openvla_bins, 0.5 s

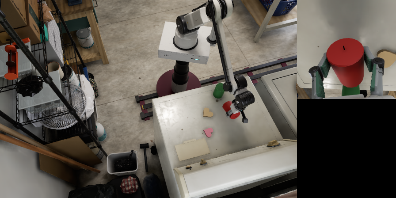R 538 91 1483, 9 36 93, -93 36 -6, 66. Base. Camera 2375, -4 -47 -88

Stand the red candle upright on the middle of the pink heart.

103 134 105 68 153 90 113 128 128 128
